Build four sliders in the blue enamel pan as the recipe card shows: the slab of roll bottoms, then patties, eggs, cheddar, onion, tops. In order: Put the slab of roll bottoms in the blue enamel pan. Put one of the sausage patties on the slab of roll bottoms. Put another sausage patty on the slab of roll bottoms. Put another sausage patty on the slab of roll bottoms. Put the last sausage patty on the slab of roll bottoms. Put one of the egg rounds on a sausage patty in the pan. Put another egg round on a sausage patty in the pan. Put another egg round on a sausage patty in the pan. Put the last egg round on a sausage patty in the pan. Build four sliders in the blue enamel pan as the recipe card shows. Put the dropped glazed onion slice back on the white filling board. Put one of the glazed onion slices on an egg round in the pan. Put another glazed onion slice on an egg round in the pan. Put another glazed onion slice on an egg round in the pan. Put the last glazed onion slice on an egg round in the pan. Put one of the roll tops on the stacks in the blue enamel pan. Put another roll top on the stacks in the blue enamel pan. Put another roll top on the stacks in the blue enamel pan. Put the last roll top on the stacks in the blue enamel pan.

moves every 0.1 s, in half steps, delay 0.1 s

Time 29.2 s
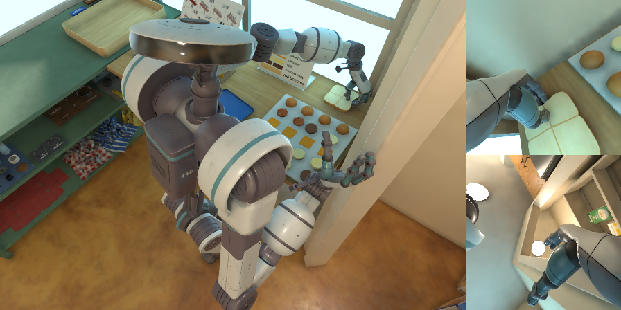C557 R568672367497409541546462420119t521486652i530630654m506630654e491767292 L633781514488599509423485562016t522456651i533420653m509421652e518688506

L495496505488500484500t500496499
L494496507487498486500
L494498507489500487500i500503500
L497498505491500487500t500498500m500502500e475510516
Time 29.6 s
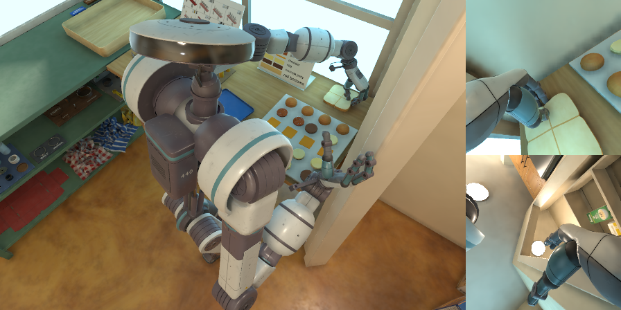C557 R568672367497409541546462420119t521486652i530630654m506630654e491767292 L632780515498600501422498563011t522454651i533422654m509423653e511692511

L497500505492500490500
Lt500497499i500503499m500503499
L498500501t500496499i500504499m500504499
L498500499501500502500t500495499m500504499
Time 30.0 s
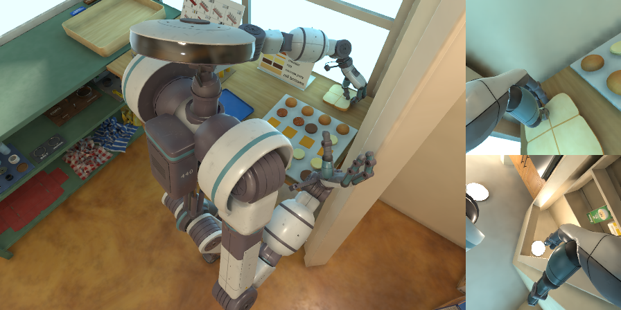C557 R568672368497409541546462420119t521486652i530630654m506630654e491767292 L632780515505600496422507563009t523453651i533424654m509424653e507694513

L498502501t500493499i499505499m500504499
L498502499501500502500t500493498i499505499m500504499
L498502501501500502500t500493498i499505499m500505499
L498500501t501493498i499505499
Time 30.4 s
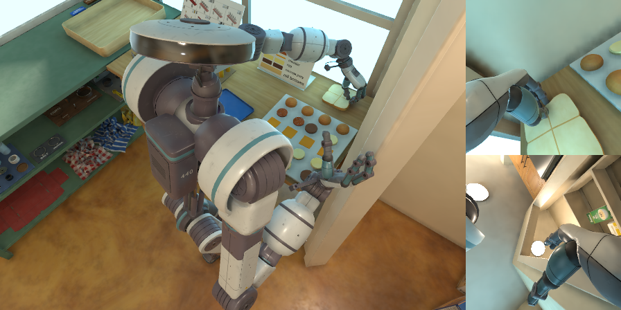C557 R568672367497409541546462420119t521486652i530630654m506630654e491767292 L631780516503600497422505563003t522450651i533426653m509427653e507693513

L497500503m499505499
Lt501493498i500505499
L498500501i500506498m499505498
Lt500493498m500505498
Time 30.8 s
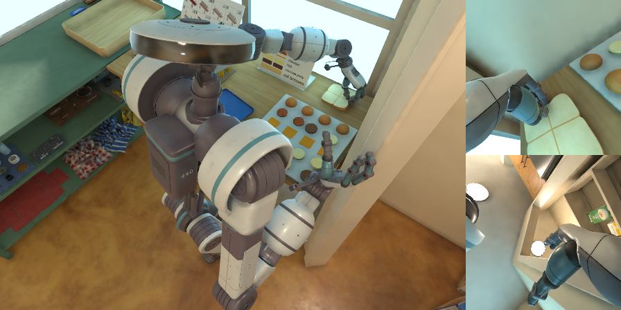C557 R568672367497409541546462420119t521486652i530630654m506630654e491767292 L631780516503600497422504563000t523448650i533428654m508429653e507693513

hold
hold
L498490501t501492498i499505499
L497478503
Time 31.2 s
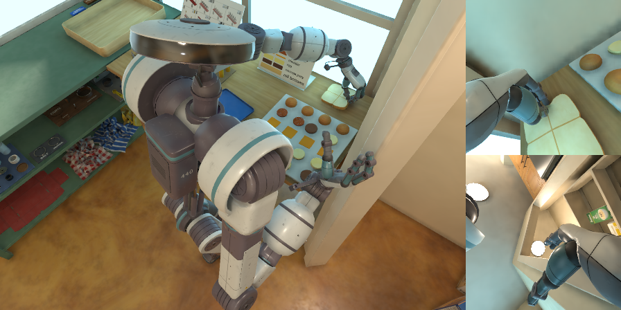C557 R568672367497409541546462420119t521486652i530630654m506630654e491767292 L631779516503600497422504563000t522448651i533429653m509430653e507693514

L494470507501500498500t501492497m500505498
L492468506499500498500t501492497i499506498
L492464506t501491497m500505499
L490458508i499506498
